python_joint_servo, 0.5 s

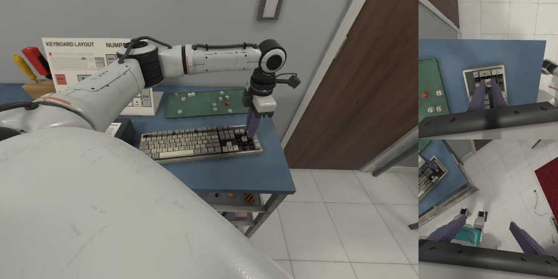R joints 160 40 -116 100 -36 106 -125, 315 -200 1265, 0 0 -100, 0 -100 0, 128. L joints 84 37 -84 82 85 -91 4, 535 214 913, 0 0 -100, -66 -75 0, 17. Torso joints 371. Base. Head 41 49. Camera 129 51 1337, 50 44 -75, 66 -75 0
right.servo_j([2.801, 0.697, -2.023, 1.742, -0.627, 1.843, -2.182])
right.gripper.move(0.128)
left.servo_j([1.458, 0.644, -1.473, 1.432, 1.477, -1.588, 0.062])
left.gripper.move(0.017)
torso.move(0.371)
base.move(0.000, 0.000, 0.000)
head.move(0.720, 0.850)

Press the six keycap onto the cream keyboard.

left.servo_j([1.451, 0.640, -1.474, 1.435, 1.472, -1.581, 0.060])
left.gripper.move(0.009)
